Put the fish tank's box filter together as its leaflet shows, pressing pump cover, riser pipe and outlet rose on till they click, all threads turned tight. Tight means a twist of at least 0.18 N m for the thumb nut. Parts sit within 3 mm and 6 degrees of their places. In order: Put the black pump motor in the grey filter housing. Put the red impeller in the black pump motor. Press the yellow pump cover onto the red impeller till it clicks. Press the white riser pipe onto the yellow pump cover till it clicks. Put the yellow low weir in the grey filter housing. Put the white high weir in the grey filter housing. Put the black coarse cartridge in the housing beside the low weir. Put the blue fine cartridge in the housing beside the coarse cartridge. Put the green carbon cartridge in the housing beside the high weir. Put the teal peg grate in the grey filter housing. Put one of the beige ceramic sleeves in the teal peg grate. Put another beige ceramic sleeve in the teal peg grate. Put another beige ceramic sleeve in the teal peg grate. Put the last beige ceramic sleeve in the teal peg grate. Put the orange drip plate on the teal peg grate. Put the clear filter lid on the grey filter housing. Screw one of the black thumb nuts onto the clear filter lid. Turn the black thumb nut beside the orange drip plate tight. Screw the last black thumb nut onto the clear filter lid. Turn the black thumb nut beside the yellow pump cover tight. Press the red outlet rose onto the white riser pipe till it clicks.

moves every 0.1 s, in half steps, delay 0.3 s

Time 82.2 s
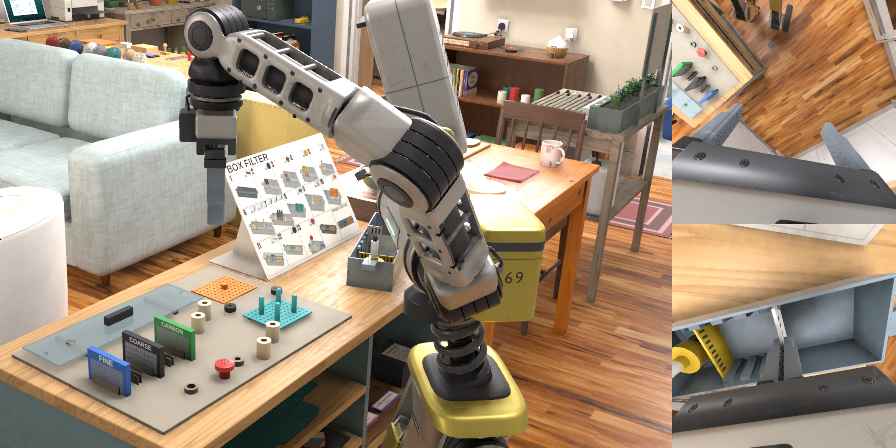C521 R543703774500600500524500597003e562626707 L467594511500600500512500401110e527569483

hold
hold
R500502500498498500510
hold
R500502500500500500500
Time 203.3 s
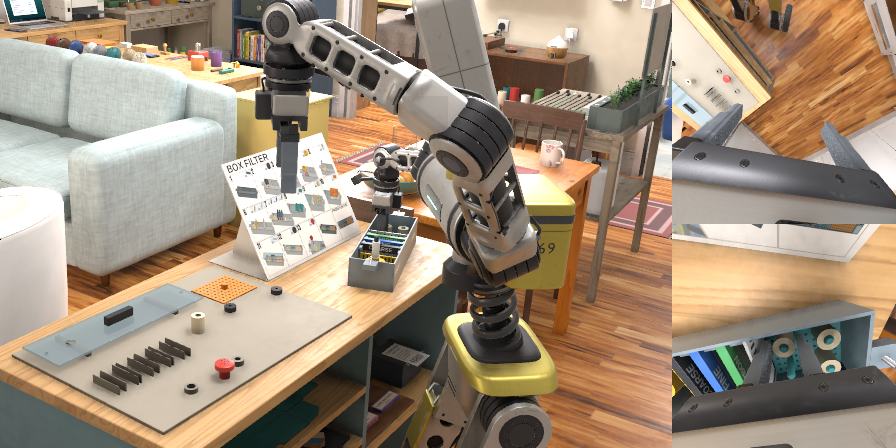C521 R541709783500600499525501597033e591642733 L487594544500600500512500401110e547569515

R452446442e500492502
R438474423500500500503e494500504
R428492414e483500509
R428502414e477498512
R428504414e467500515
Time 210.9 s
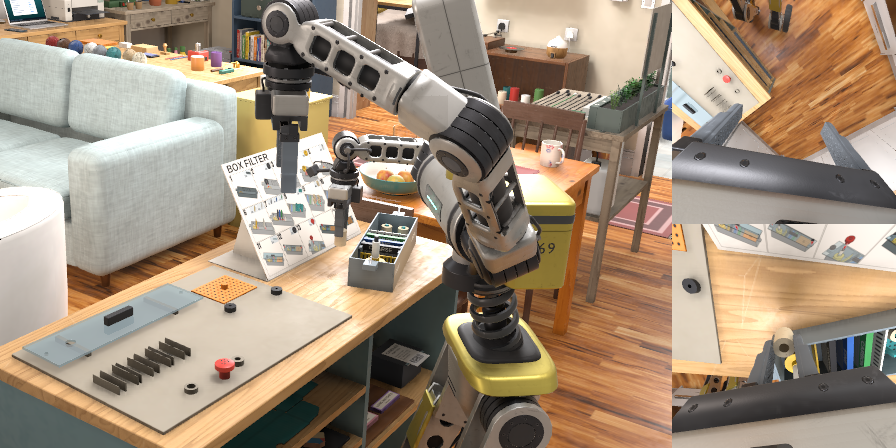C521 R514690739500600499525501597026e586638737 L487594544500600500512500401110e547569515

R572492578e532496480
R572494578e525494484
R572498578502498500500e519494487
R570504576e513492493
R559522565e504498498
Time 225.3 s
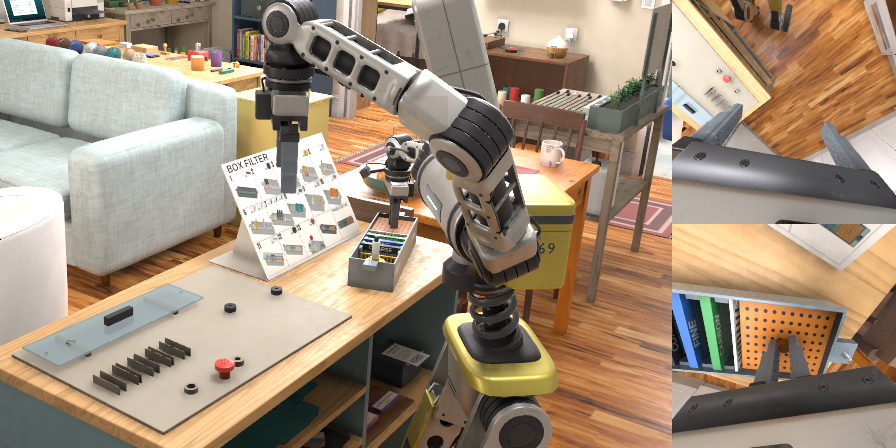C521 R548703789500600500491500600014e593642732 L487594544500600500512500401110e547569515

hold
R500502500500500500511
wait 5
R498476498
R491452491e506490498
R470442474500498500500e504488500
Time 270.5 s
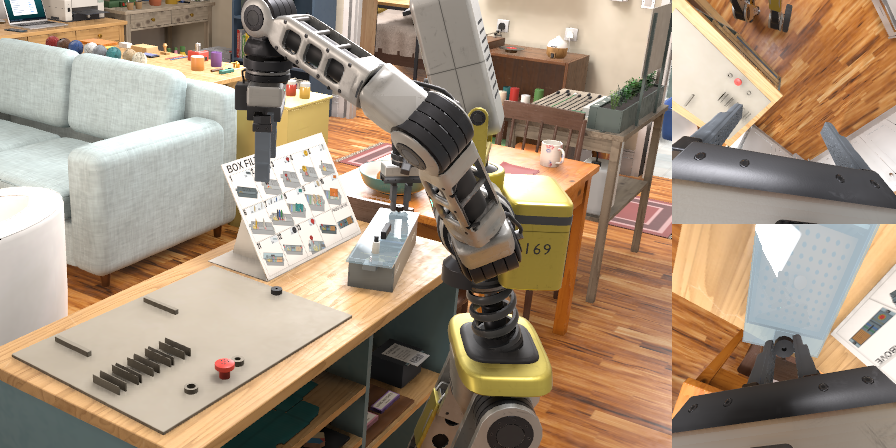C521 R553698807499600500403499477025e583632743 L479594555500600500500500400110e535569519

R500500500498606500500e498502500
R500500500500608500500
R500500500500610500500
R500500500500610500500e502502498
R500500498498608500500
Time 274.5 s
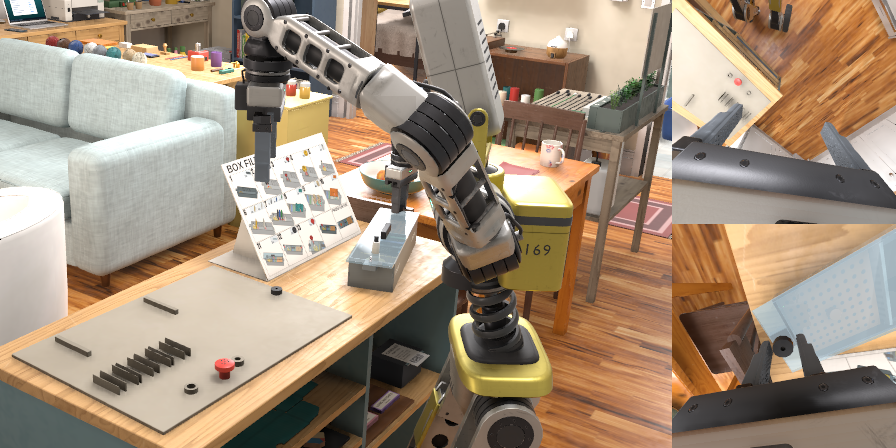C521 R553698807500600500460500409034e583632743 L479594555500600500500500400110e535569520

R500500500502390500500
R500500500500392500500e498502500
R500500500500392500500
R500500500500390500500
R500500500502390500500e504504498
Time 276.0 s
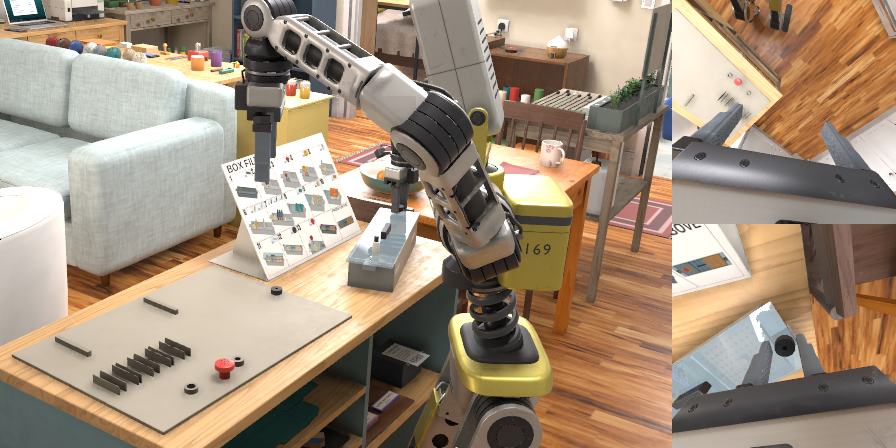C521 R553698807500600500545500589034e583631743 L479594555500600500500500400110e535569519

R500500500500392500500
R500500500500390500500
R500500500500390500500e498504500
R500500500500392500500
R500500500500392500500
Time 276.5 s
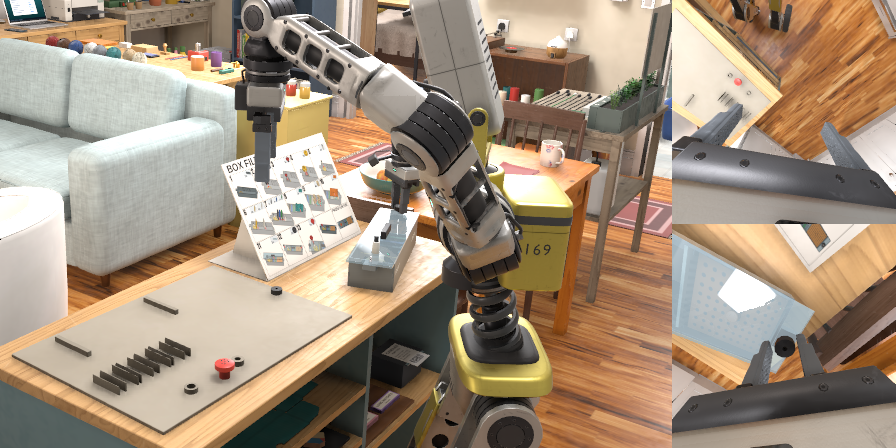C521 R553698807500600500447500585034e583632743 L479594555500600500500500400110e535569519

R498500500502390500500
R500500500502394500500e504504498
R502500500500428500500
hold
R500500500500494500500
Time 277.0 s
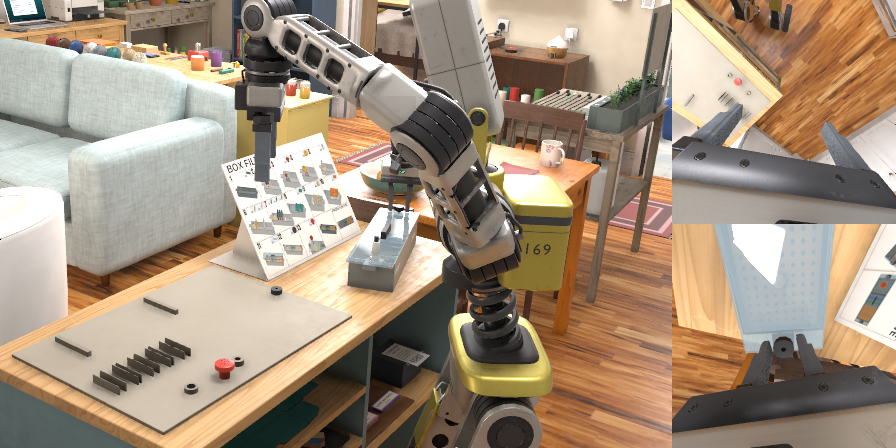C521 R553698807500600500400500498034e583631743 L479594555500600500500500400110e535569519

R500500500500500500465
hold
hold
hold
R498500500500502500500
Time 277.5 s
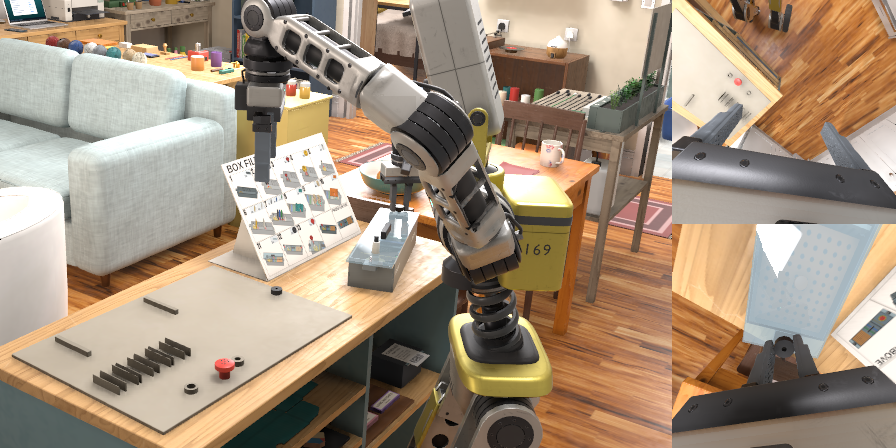C521 R553698807500600500403500476026e584632743 L479594555500600500500500400110e535569520

R498500500500536500500
R498500500498580500500
R500500500498604500500e496502502
R500500500500608500500
R500500500500610500500
R500500500498610500500e498502500
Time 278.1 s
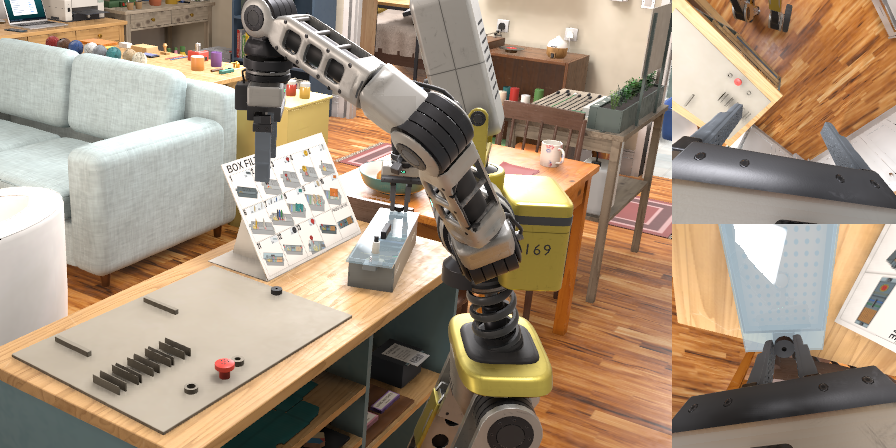C521 R553698807500600500401500516026e583632743 L479594555500600500500500400110e535569520

R500500500498608500500
R500500500500608500500
R500500498500610500500e502502502
R500500498498610500500
R500500498498610500500
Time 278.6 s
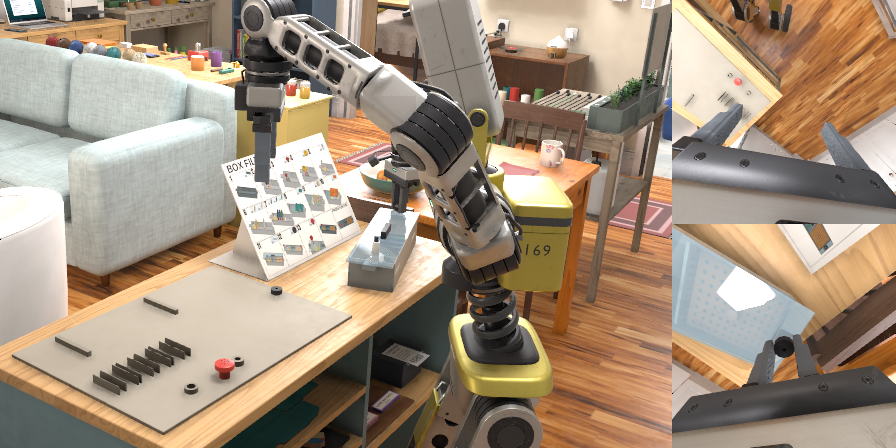C521 R553698807499600500462500593026e583632743 L479594555500600500500500400110e535569520

R500500498498610500500e498502500
R500500498498610500500
R500500496498608500500
R500500496498608502500e502502500
R500500496498610502500
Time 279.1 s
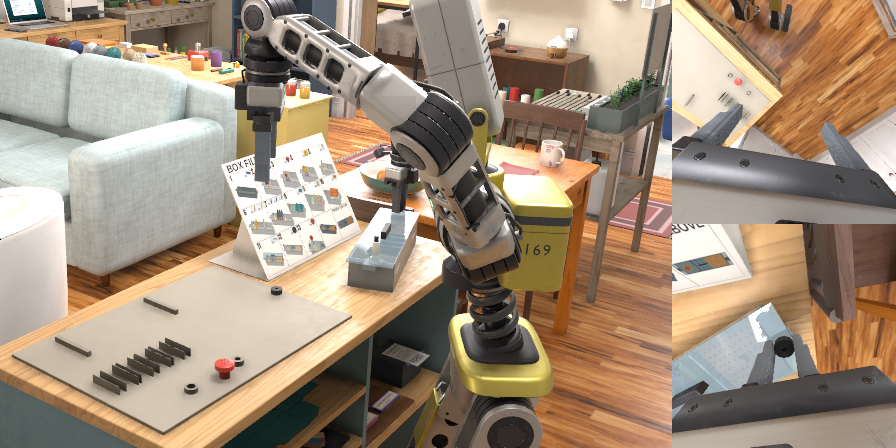C521 R553698808500600500560500580026e583632743 L479594555500600500499500400110e535569520

R500500496498610502500
R498500496498608502500e500506500
R498500496498608502500
R498500496498610502500
R498500496498610502500
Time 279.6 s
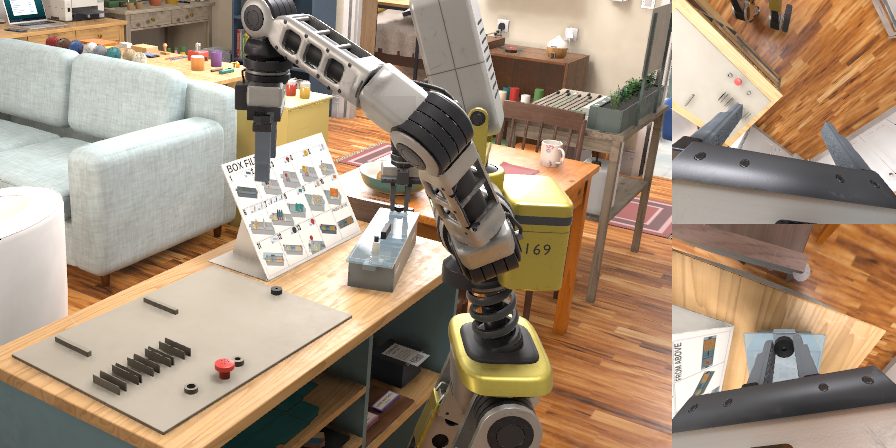C521 R553698808500600501599500490026e583631743 L479594555500600500500500400110e535569520

R498500496498610502500e500504500
R498500498498610502500
R498500498498608502500
R496500498500608502500
R496500498500610502500e504504500
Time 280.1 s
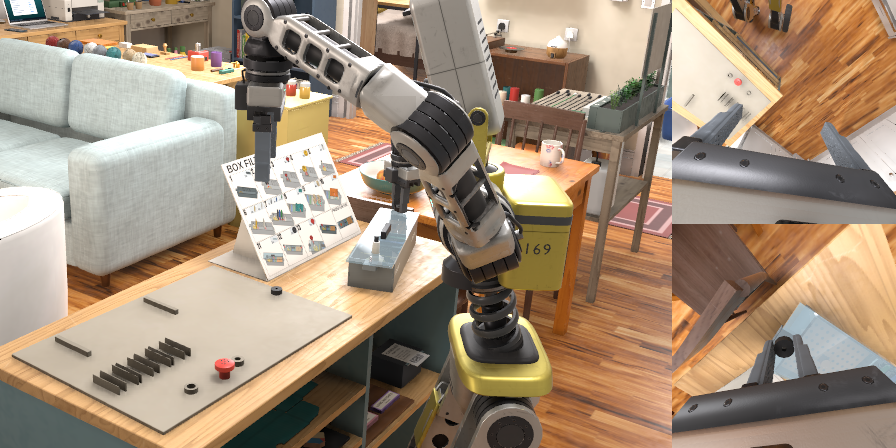C521 R553698808500600500542500409026e583632743 L479594555500600500500500400110e535569519

R498500498500610502500
R498500500500606502500
R498500500498572502500
hold
R498500500500506500500
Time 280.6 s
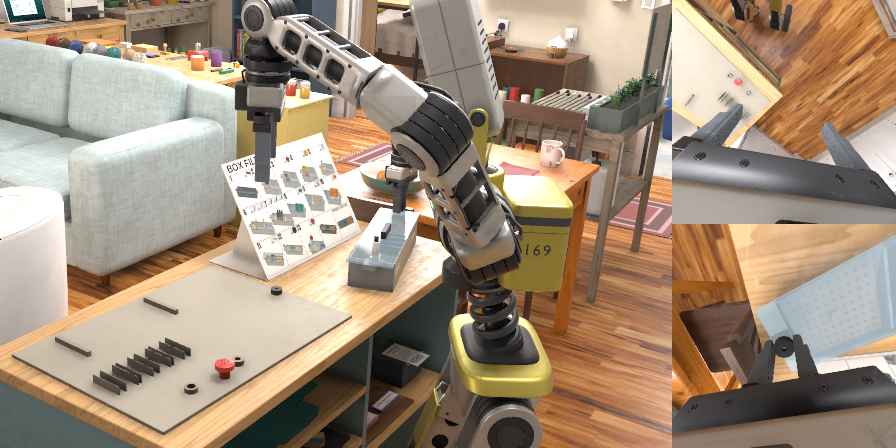C521 R553698807500600500444500417026e583632743 L479594555500600500500500400110e535569520

hold
hold
R498500500500498500510
R498500500500498500509
hold
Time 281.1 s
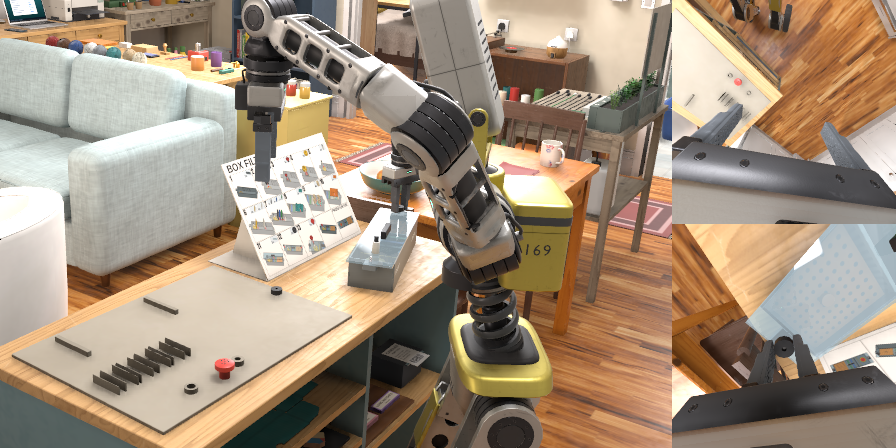C521 R553698807500600500427500432026e583631743 L479594555500600500500500400110e535569520

R502500500500500500500
R502500500500498500500
R500500500500466500500e502508496
R500500500500424500500
R500502500500400500500
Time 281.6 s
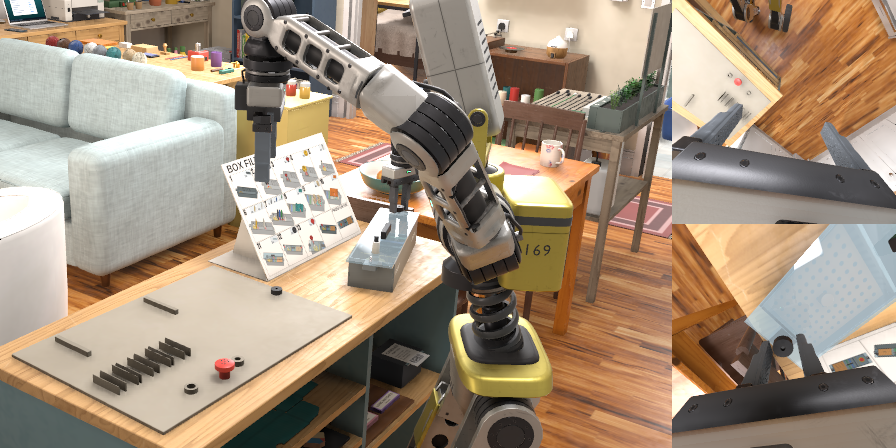C521 R553698807500600500428500431035e583631743 L479594555500600500500500400110e535569520

R500500500500396500500
R500500500500396500500e500504498
R500500500502396500500
R500500500500396500500
R500500500500396500500
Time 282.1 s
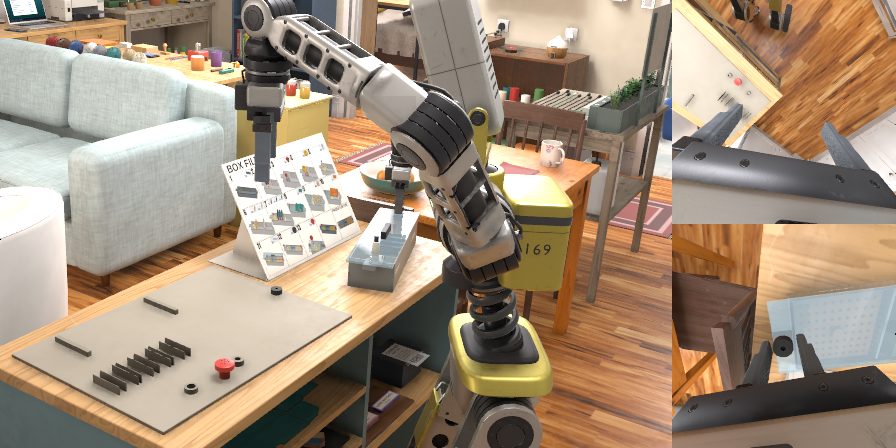C521 R553698807500600500496500400035e583631743 L479594555500600500500500400110e535569519

R500500500500396500500e500502500
R500500500502396500500
R500500500502396500500
R500500500500396500500e498504500
R500500500500396500500
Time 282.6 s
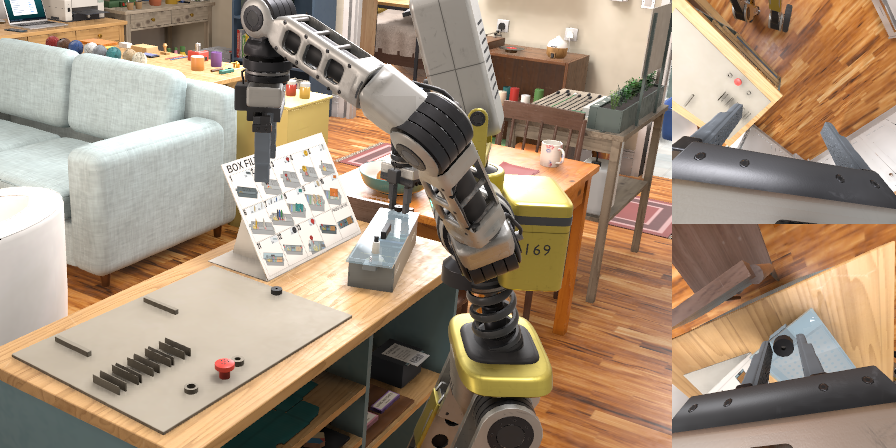C521 R553699807500600500581500441035e583631743 L479594555500600500500500400110e535569520

R500500500500396500500
R500500500500396500500
R498500500500396500500e500504498
R500500500500396500500
R500500500500396502500
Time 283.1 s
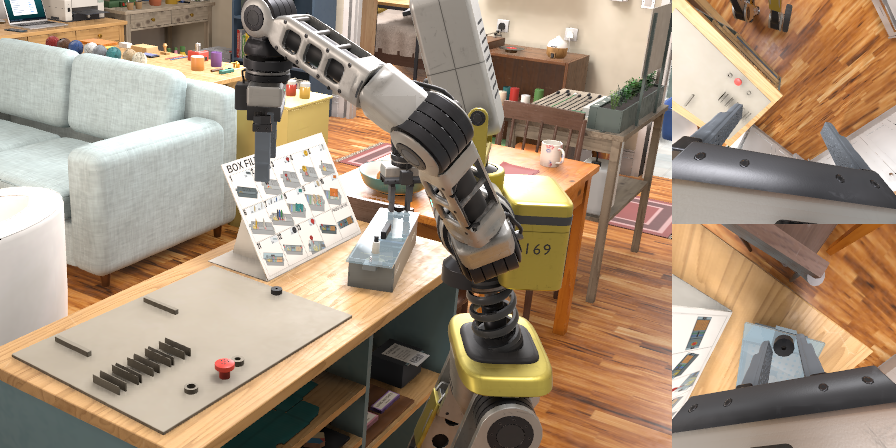C521 R553698807500600500594500534035e583632743 L479594555500600500500500400110e535569519

R500500500500396502500
R500500500502396500500e504502498
R500500500502396500500
R500500500500396500500
R500500500500396500500e498504500
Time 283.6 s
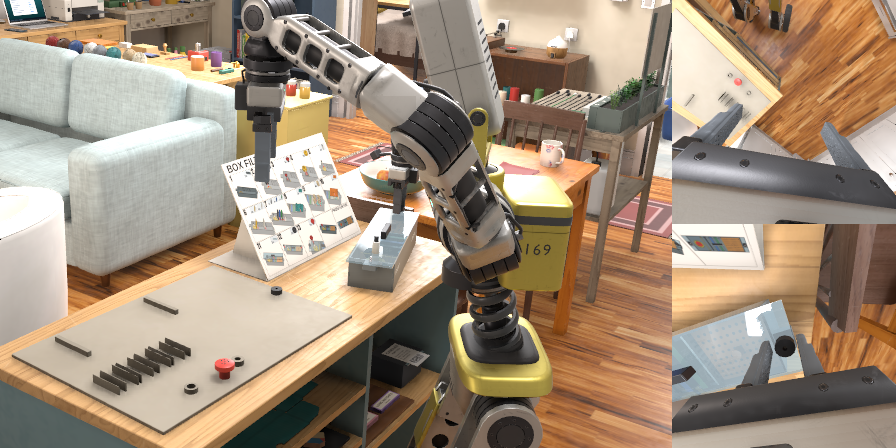C521 R553699807499600499533501594035e583631743 L479594555500600500500500400110e535569520

R500500500500400500500
R500500500500432500500
R500500500500472500500
hold
R500500500500500500465
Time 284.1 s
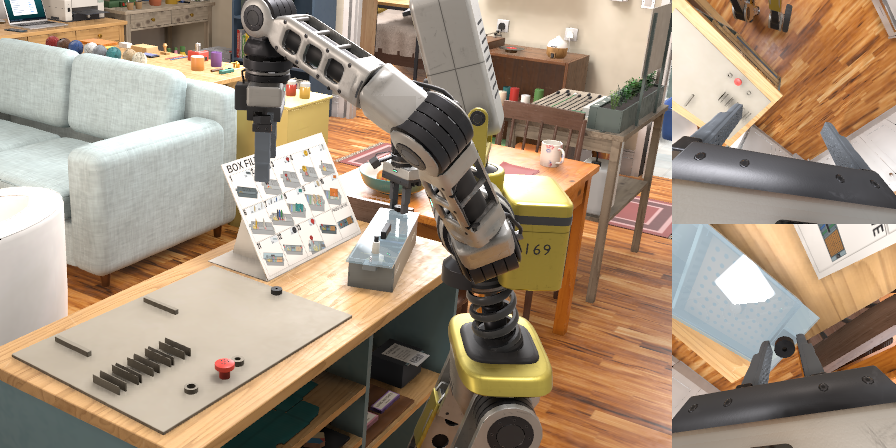C521 R553699807500600500441500581035e583632743 L479594555500600500500500400110e535569519

hold
hold
hold
R500500500500504500500
R502500500500534500500
R502500500500574500500e502504500
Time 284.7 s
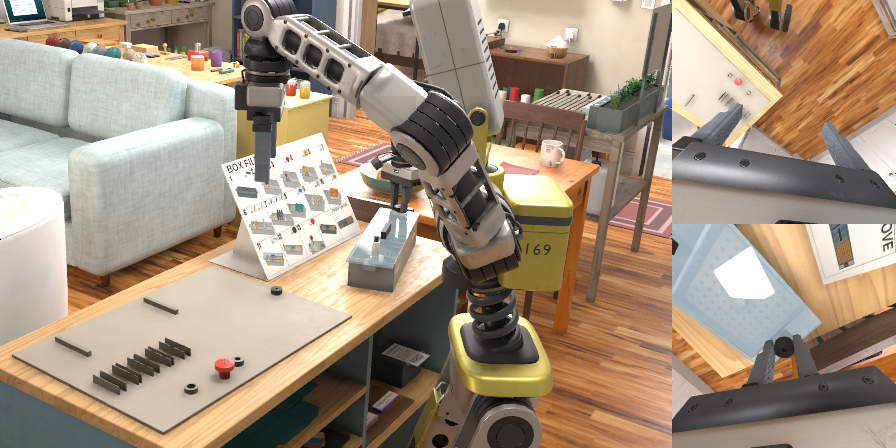C521 R553699807500600500431500572026e583632743 L479594555500600500500500400110e535569519

R500500500500594500500
R502500500500598500500
R502500498498600500500e498502502
R502500498498600500500
R502500498498600500500
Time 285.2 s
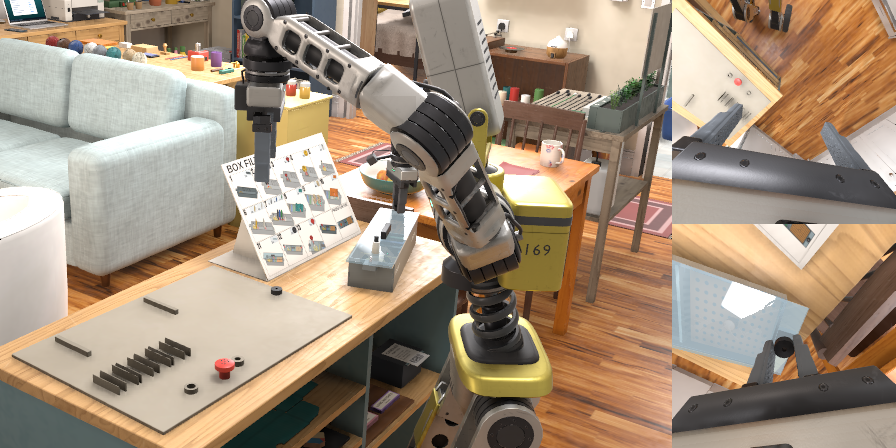C521 R553699807499600500479500598026e583632743 L479594555500600500500500400110e535569520

R502500498498600500500
R500500496498600500500e500504500
R500500496498600500500
R500500496498600500500
R500500496498600502500e500502502
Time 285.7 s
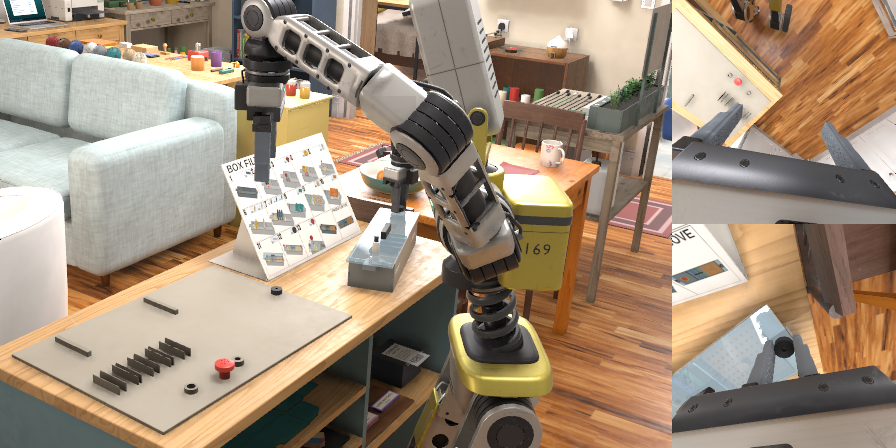C521 R553699808500600501567500575026e583631743 L479594555500600500500500400110e535569519

R500500496498600502500
R498500496498600502500
R498500496498600502500e500502500
R498500496498596502500
R498500496498566502500
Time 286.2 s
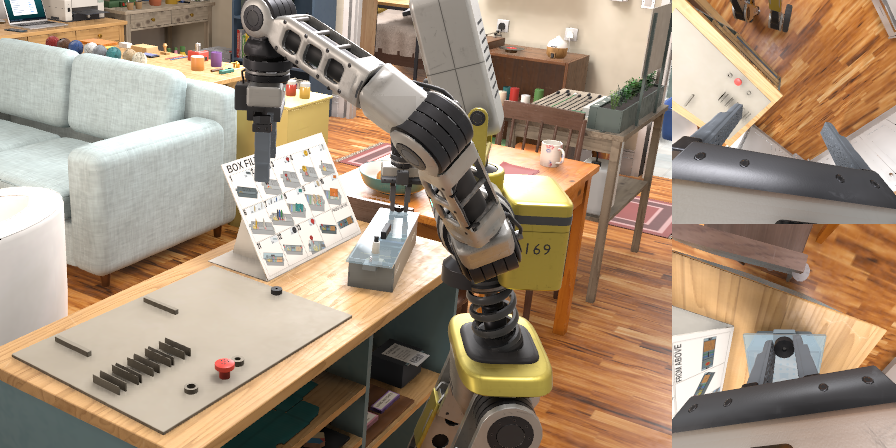C521 R553699808500600501599500490026e583632743 L479594555500600500500500400110e535569519

R496500496498528502500
hold
R496500496
hold
R496500496498516502500
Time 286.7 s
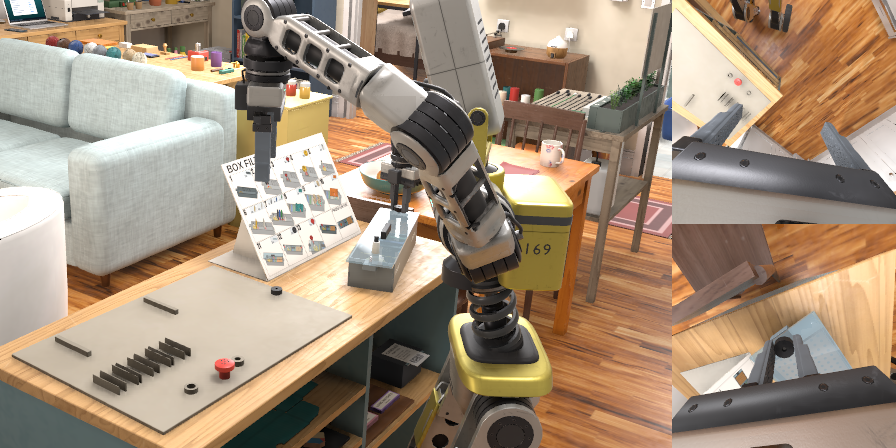C521 R553699808500600500577500436026e583631743 L479594555500600500500500400110e535569519

R496500496498536502500
R496500496500548502500e504506500
R496500496500552502500
R496500496498552502500
R496500496498552502500
R498500498498552500500
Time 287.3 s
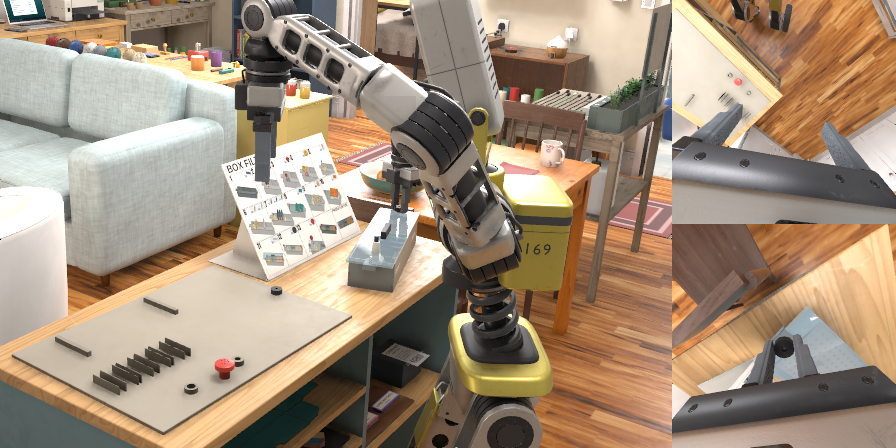C521 R553699808500600500565500424026e583632743 L479594555500600500500500400110e535569519

R500500498500552500500
R502500498500552500500e502506500
R504500498498554500500
R502500498498554500500
R502500498498552500500
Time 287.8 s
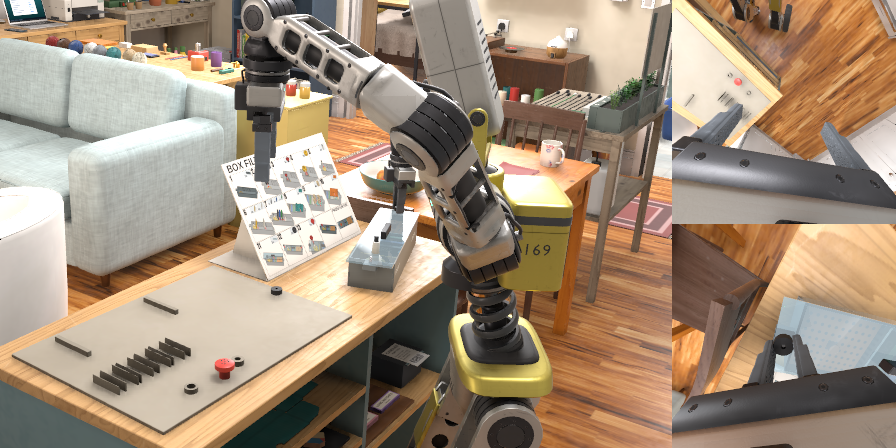C521 R552699807500600500517500401024e583631743 L479594555500600500500500400110e535569520

R502500498498536500500
R500500500500492500500
hold
hold
hold
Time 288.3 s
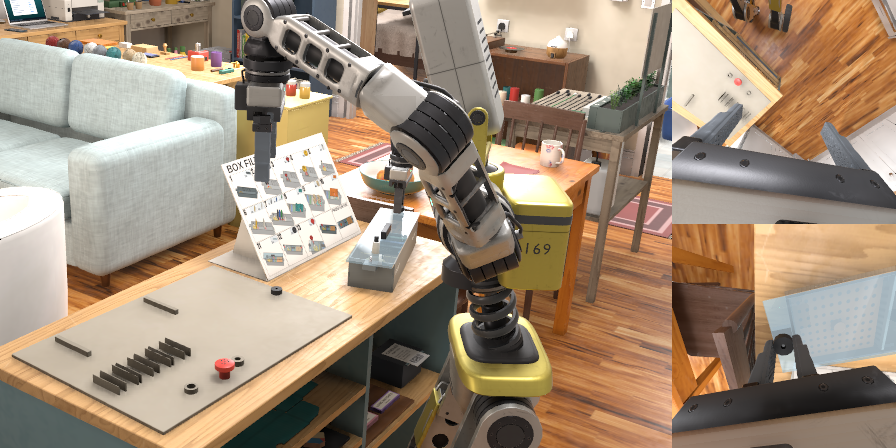C521 R552699808499600500475500403024e583632743 L479594555500600500500500400110e535569519

hold
R500500500500496500512
hold
hold
hold
hold
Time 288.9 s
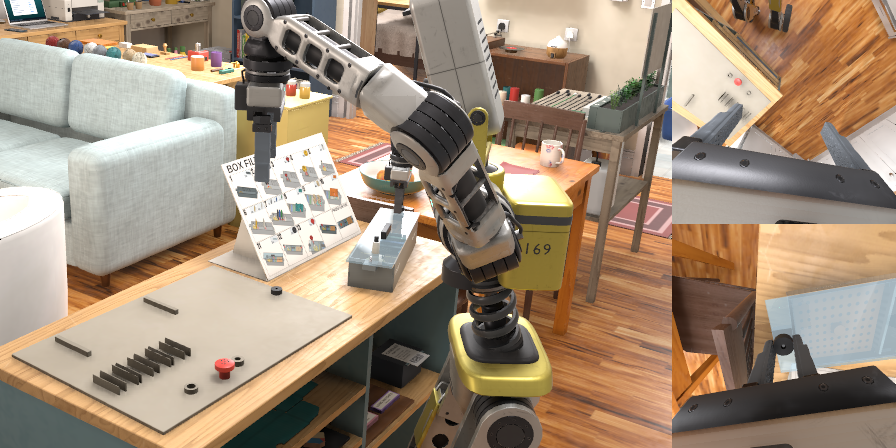C521 R552699808500600500482500402036e583631743 L479594555500600500500500400110e535569519

hold
R498474498
R494450494500498500500
R486444477500482500500
R471450460500462500500e533496489
R462468447500444500500e531504488
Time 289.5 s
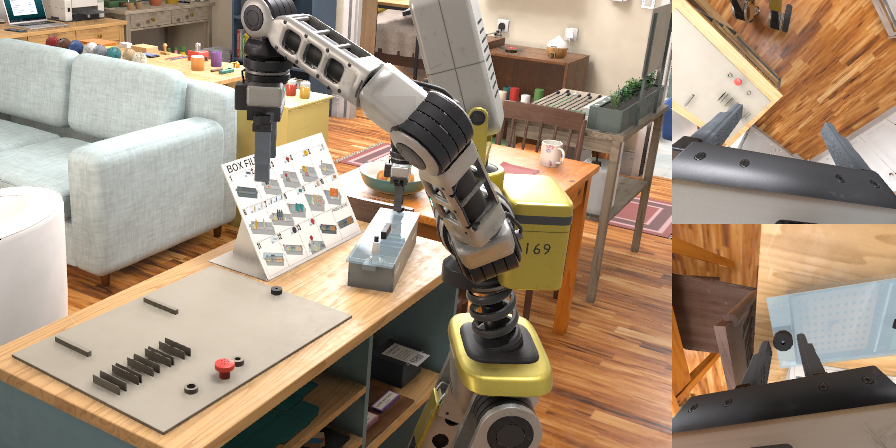C521 R552695807499600500484500401036e583631743 L479594555500600500500500400110e535569519

R456490440500432500500e525506490
R455504436500426498500
R453510436500424498503
R453512436498424500500
R455512436498426500500e504502498
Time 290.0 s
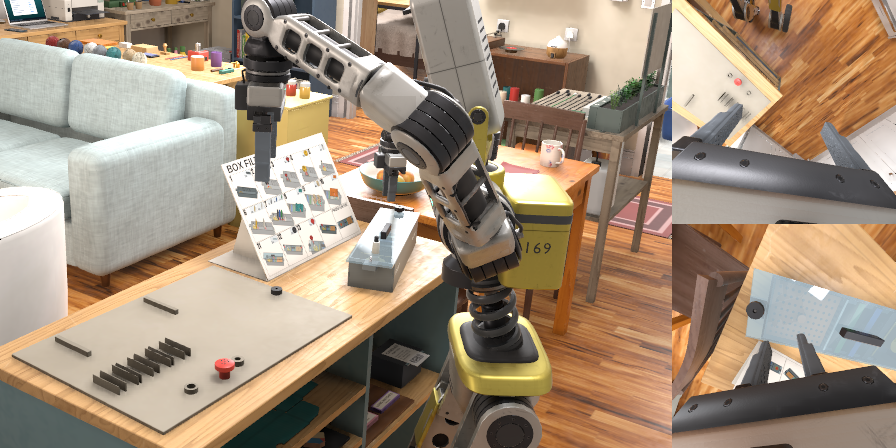C521 R543686795500600500530501404036e591630741 L479594555500600500500500400110e535568519

R455512438498426500500e498508500
R453512438500424500500
R453510438500424502500
R455512436498426500500
R453512436498426500500e477502508
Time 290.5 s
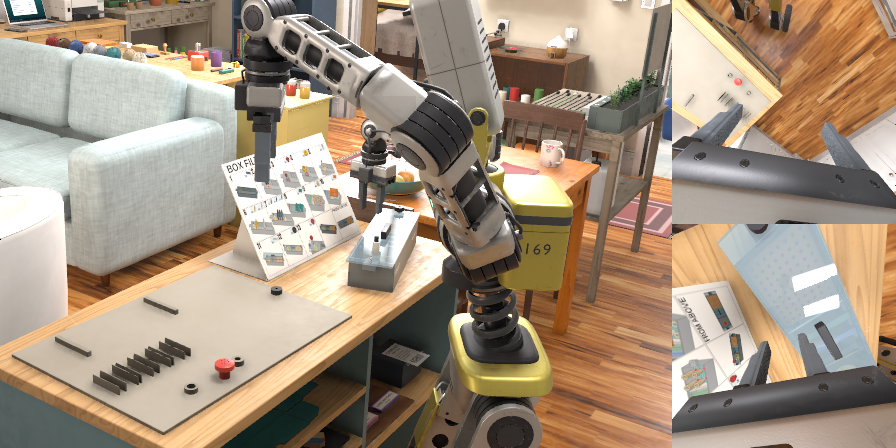C521 R530689777500600500585500448039e592630740 L479594555500600500500500400110e535569519

R455512436500426500500
R455510438500424500500
R455512438500424500503
R453512436500426500500
R455512436500426500500
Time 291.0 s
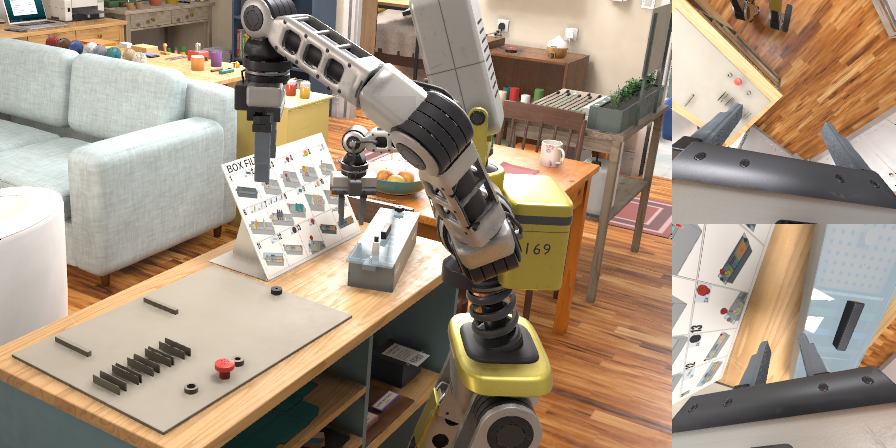C521 R518693760500600500599500517039e588629742 L479594555500600500500500400110e535569519

R455512438498424500500
R453510438498424502500
R453510436500426502500
R453510438500426500500
R455512438500426500500
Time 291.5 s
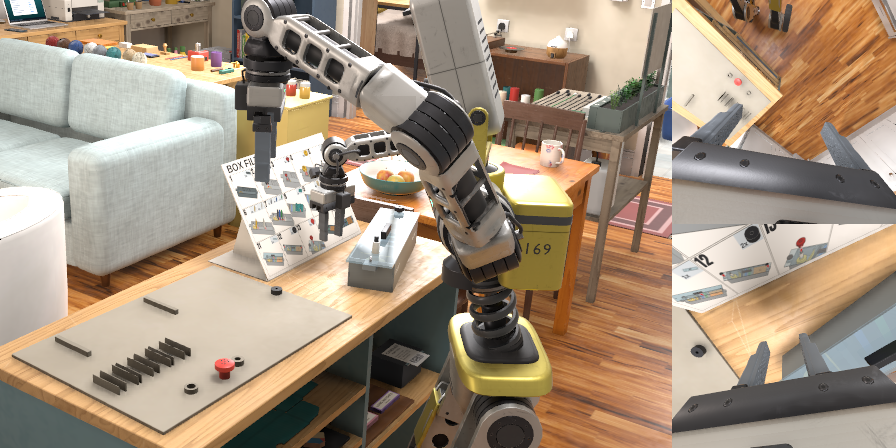C521 R507696744501600500568499573042e577626745 L479594555500600500500500400110e535569519

R455512438500426500500
R455512436500424500500
R453510436500424500500
R455512438498426500500e431492489 Le500500500
R454516440498430500500
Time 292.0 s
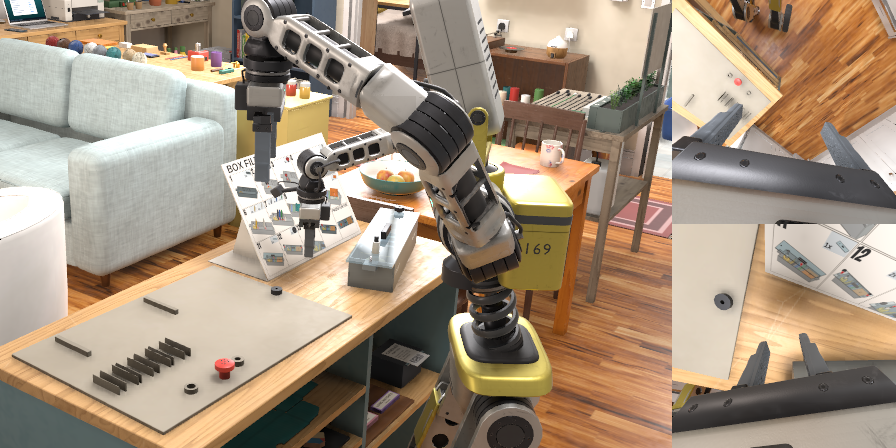C521 R493699725500600501496499600042e561625746 L479594555500600500500500400110e535569519

R454524442500444502500
R462536445500464500500
R475536464500482500500
R487532483
R496522494
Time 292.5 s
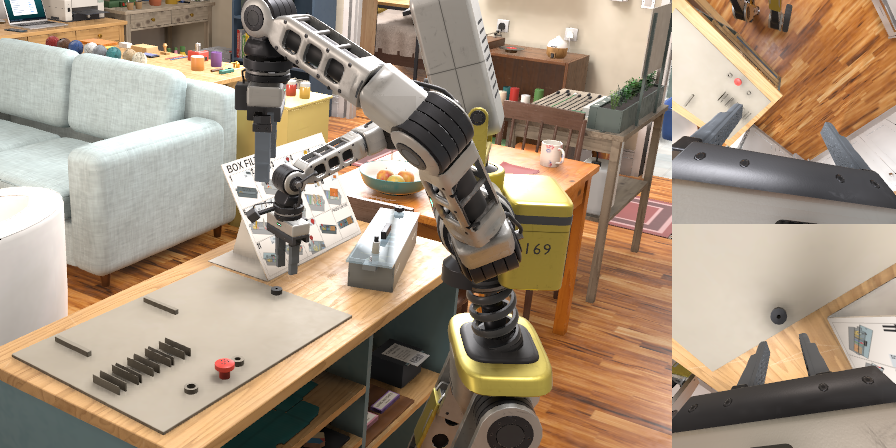C521 R480704708500600500439500579042e541624742 L479594555500600500500500400110e535569519

R498510498
R498504500
hold
hold
hold
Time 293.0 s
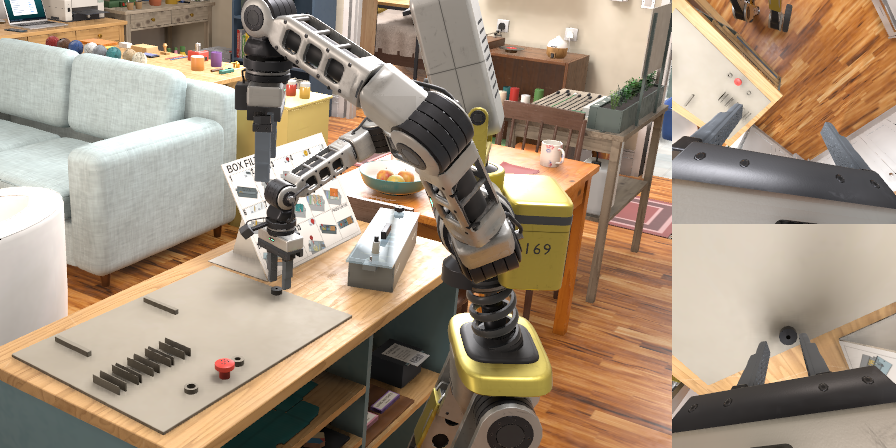C521 R478711705500600500435500576042e533626739 L479594555500600500500500400110e535569519

hold
R496508502
R492518505500502500500
R492522503
R496520502
R500516502
R500512502500502502500
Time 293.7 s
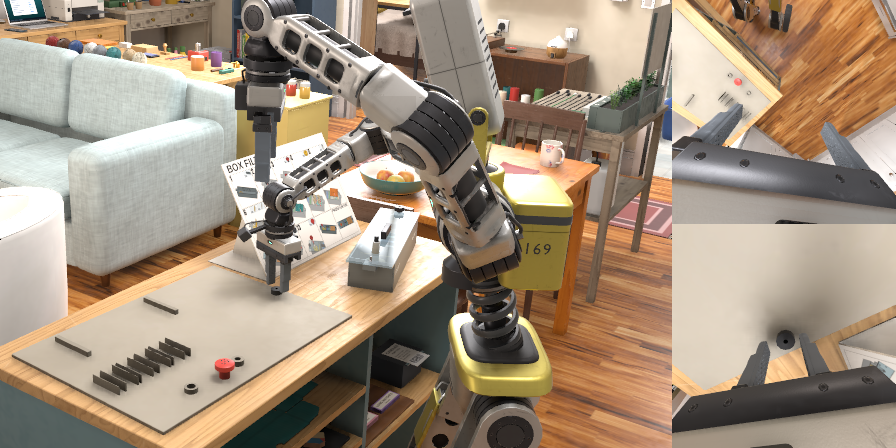C521 R477713705500600500436500577042e532626738 L479594555500600500500500400110e535569519

hold
R500502500500500500500
hold
R500500498500500500460
R500500498500500500460
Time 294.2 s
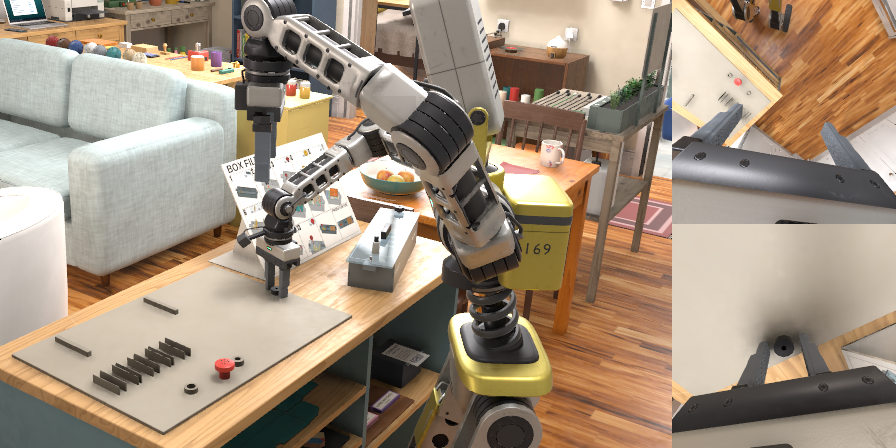C521 R476716706500600500437500577042e531628738 L479594555500600500500500400110e535569519

R500500500500500500475
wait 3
R504482502
R514462505
R533450511500494500500
R555446518500488500500
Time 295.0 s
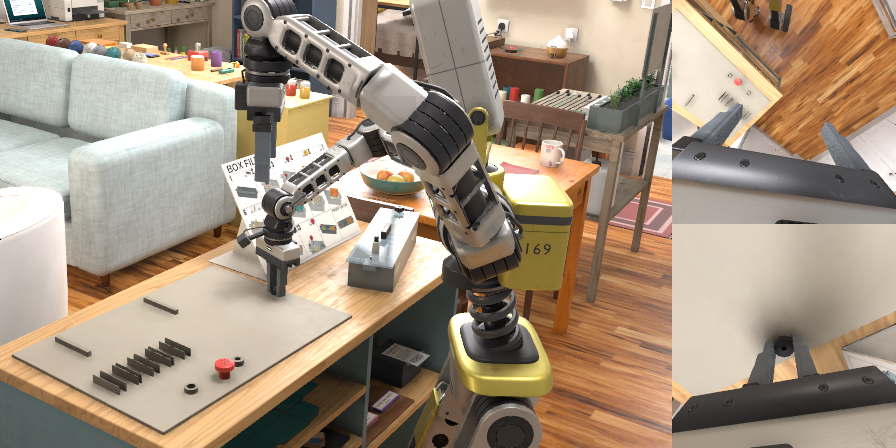C521 R476716705500600500437500577025e531628738 L479594555500600500500500400110e535569519

R570448524500486500500
R580450526500486498500
R586454527500486498500
R586456527500484498500
R586456527500484498500e613514497
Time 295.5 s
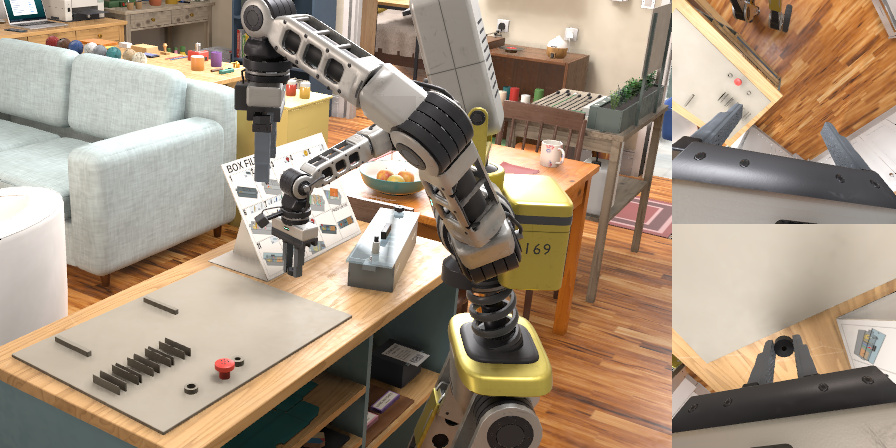C521 R487704709499600500431499573025e546625743 L479594555500600500500500400110e535569519

R588454525500486498500
R589456521500486498500
R587458519500486498500
R579468510500490498500
R570484503500494498500e579512466
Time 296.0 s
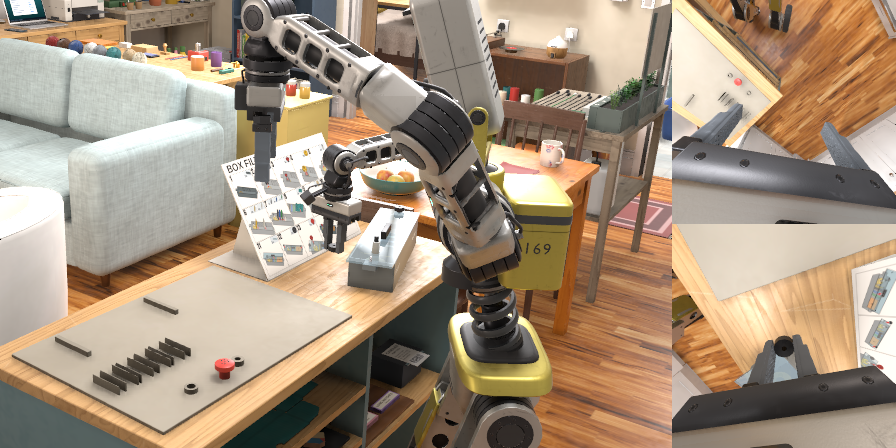C521 R511691716499600500422499562025e577627745 L479594555500600500500500400110e535568519

R544504501e550510476
R520516502e523506488
R506514500
R502508500
R500504500
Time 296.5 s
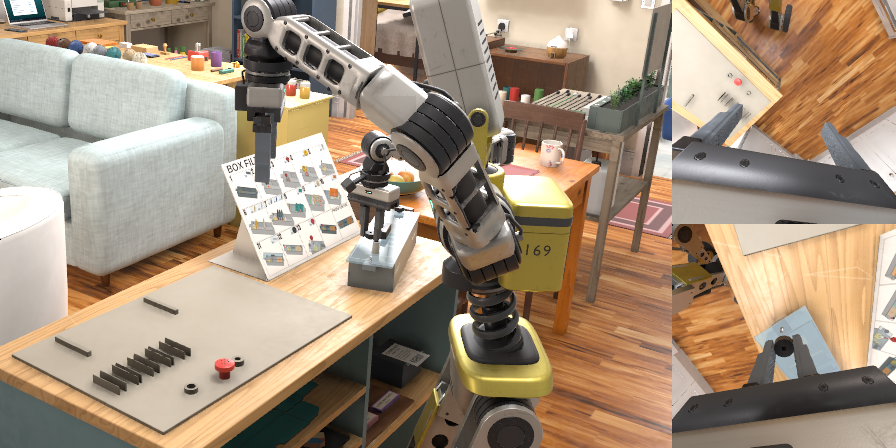C521 R530685719499600501417499556025e600631736 L479594555500600500500500400110e535569520

hold
hold
hold
hold
R500510500
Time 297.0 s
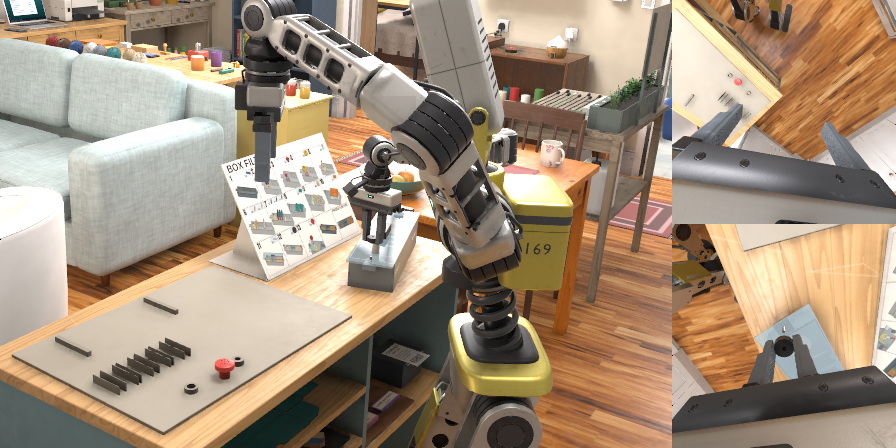C521 R531687719500600500417500556025e601631736 L479594555500600500500500400110e535569519

R498522500
R498528500
R498528500
R498522500
R498518500
R500514500
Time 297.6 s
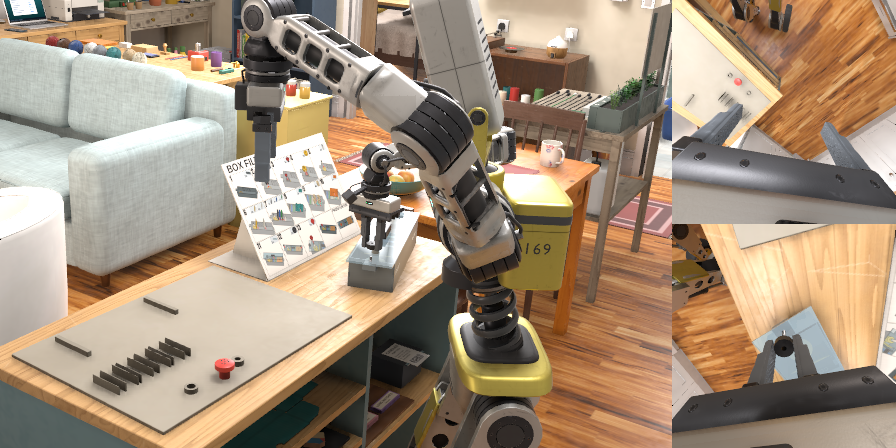C521 R530692719500600500417500556025e600630736 L479594555500600500500500400110e535569519

R500510500
R500508498
R500508500
R500510500
R500508500e504510498
